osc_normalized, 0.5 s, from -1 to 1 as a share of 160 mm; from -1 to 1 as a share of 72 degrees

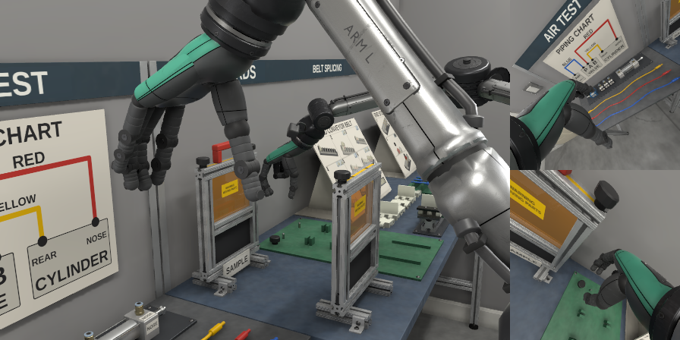R 666 -216 153, -1 -1 -100, 100 -2 -1, 48, tips 15 15 125, 24 78 126, 6 78 126, -10 40 66, -21 39 59. L 380 460 359, 0 0 -100, -100 0 0, 96, tips 15 12 123, 21 -106 124, 4 -106 125, -13 -107 122, -28 -104 102. Base. Camera 105 806 465, 51 -83 -21, -85 -52 -2

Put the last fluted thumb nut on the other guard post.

[0.165, -0.160, -0.375, 0.002, 0.001, 0.273, -0.01, 0.000, 0.000, 0.000, 0.000, 0.000, 0.000, 0.000, 0.000, 0.000, 0.000, 0.000, 0.000, 0.000, 0.000, 0.000, 0.000, 0.000, 0.000, 0.000, 0.000, 0.000, -1.00, 0.000, 0.000, 0.000, 0.000, 0.000, 0.000, 0.000, 0.000, 0.000, 0.000, 0.000, 0.000, 0.000, 0.000, 0.000, 0.000, 0.000, 0.000]
